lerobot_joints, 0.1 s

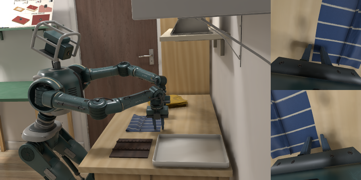R joints 80 17 -72 56 85 -87 -53, 602 -82 15, 1 26 -96, 100 0 1, 30. L joints 98 19 -109 59 -62 71 -57, 595 98 15, 0 -26 -96, -100 0 0, 30. Torso joints 257. Base. Camera 775 -1588 591, -18 95 -24, 98 17 -6
{"right_j1.pos": 80.0, "right_j2.pos": 16.6, "right_j3.pos": -72.0, "right_j4.pos": 55.6, "right_j5.pos": 85.5, "right_j6.pos": -87.3, "right_j7.pos": -53.0, "right_grip.pos": 27, "left_j1.pos": 97.6, "left_j2.pos": 19.4, "left_j3.pos": -109.4, "left_j4.pos": 58.7, "left_j5.pos": -62.1, "left_j6.pos": 70.7, "left_j7.pos": -56.5, "left_grip.pos": 27, "t1.pos": 257.0, "forward.pos": 0.0, "left.pos": 0.0, "turn_left.pos": 0.0}

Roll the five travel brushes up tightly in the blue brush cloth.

{"right_j1.pos": 79.8, "right_j2.pos": 16.5, "right_j3.pos": -72.0, "right_j4.pos": 55.4, "right_j5.pos": 85.4, "right_j6.pos": -87.1, "right_j7.pos": -53.1, "right_grip.pos": 18, "left_j1.pos": 97.1, "left_j2.pos": 18.9, "left_j3.pos": -109.5, "left_j4.pos": 57.7, "left_j5.pos": -62.0, "left_j6.pos": 71.0, "left_j7.pos": -57.0, "left_grip.pos": 17, "t1.pos": 256.6, "forward.pos": 0.0, "left.pos": 0.0, "turn_left.pos": 0.0}
